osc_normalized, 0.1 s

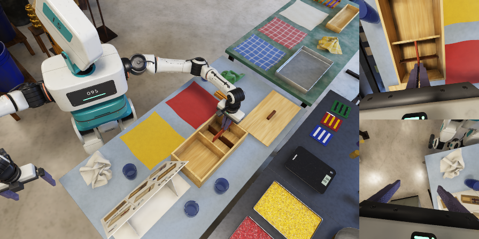R 420 -336 244, 0 0 -100, 0 100 0, 128. L 431 562 151, 0 0 -100, -94 -35 -1, 5. Base. Camera 899 41 1211, -48 25 -84, 42 91 4

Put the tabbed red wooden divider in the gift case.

[0.000, 0.000, 0.000, 0.000, 0.000, 0.000, -1.00, 0.000, 0.000, -0.017, 0.000, 0.000, 0.000, 0.99, 0.000, 0.000, 0.000]
